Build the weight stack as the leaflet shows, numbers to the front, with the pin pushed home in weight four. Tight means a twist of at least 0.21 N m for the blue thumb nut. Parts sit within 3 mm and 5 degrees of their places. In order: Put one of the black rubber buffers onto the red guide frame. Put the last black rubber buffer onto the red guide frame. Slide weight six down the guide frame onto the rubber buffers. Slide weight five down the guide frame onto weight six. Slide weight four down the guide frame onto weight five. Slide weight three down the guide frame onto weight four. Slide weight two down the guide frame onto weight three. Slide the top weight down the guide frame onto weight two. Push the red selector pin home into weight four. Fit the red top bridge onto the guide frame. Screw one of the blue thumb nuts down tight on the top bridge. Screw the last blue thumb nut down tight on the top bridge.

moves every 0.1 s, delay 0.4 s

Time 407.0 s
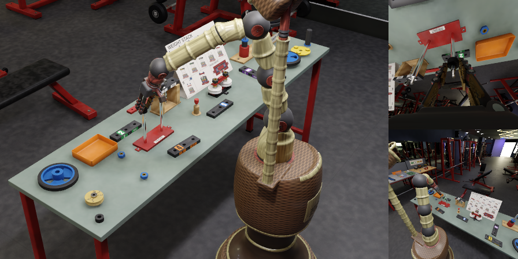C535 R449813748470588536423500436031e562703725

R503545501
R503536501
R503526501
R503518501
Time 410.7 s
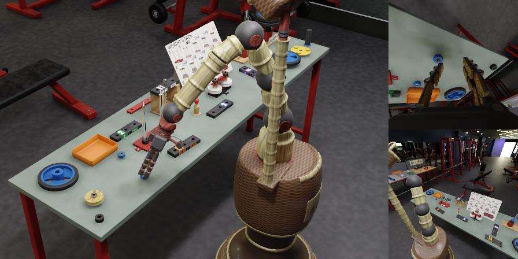C535 R454838670458590487493482402057e555708708

R459507453506482504500
R459507457506483504500
R460506462504485504500
R467505470502488503500
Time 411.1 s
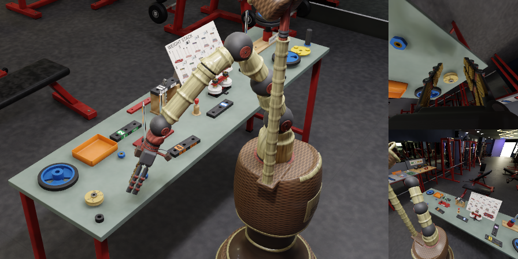C535 R440840647459589482518489402059e542716697

R477503479501491503500
R489500489500495502500
hold
hold
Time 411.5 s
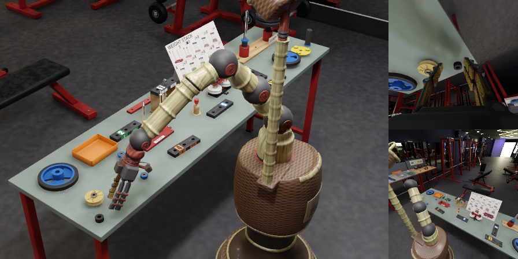C535 R423843630459589481540498408059e530728687

hold
hold
hold
hold
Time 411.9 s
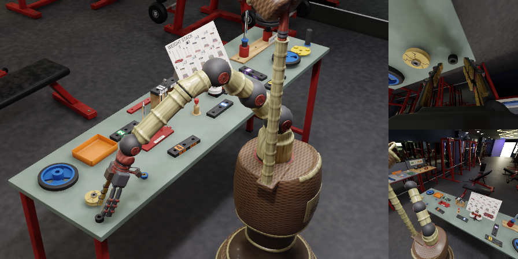C535 R419844626459589479545500411059e528731686

R497505499500500500494
R493512497500500501489
R492516496
R493513496500500501484
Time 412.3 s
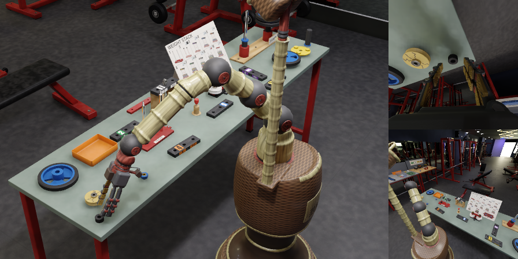C535 R419844626459588478545500411058e528731686

R495510497
R496508498
R499505499
R500500500
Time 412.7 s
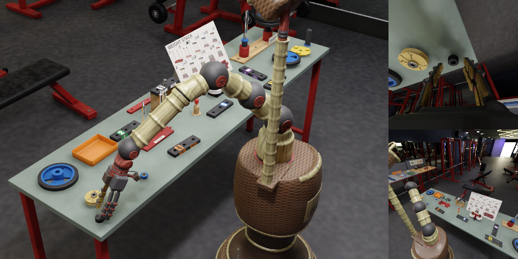C535 R416849625458588479545500411054e524736684

hold
R501498501500500500481
hold
hold
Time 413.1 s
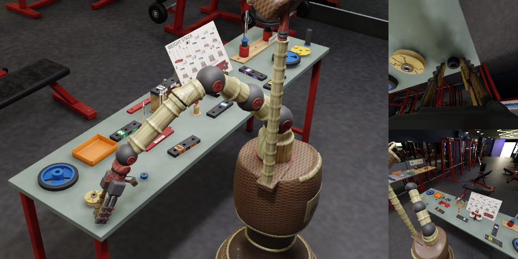C535 R414853624458588479545500411042e522738683

hold
hold
hold
hold
hold
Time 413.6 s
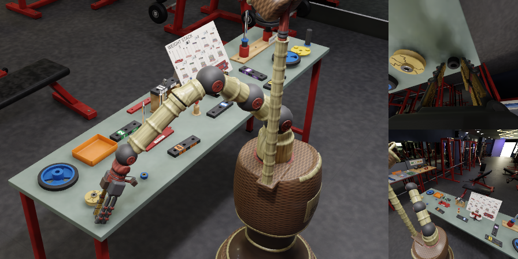C535 R414853624458588479545500411040e522738683

hold
hold
hold
hold
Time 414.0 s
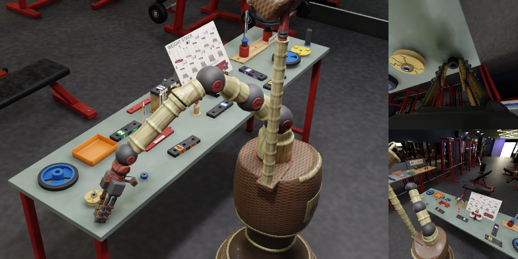C535 R414853624458588479545500411030e522738683

R502487501
R503476504500501500500
R506467513500504500500
R510467525500508500500
R515464539500512500500
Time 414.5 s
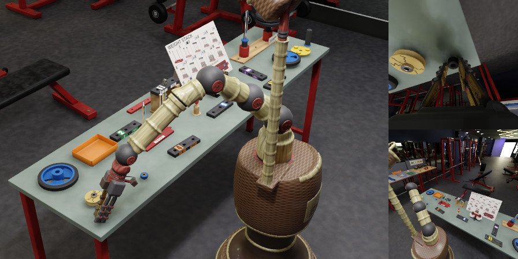C535 R414853624458588479545500411029e522737683

R518461549500516500500
R520460554501518500500
R520460554501518499500
R519460554501518499500
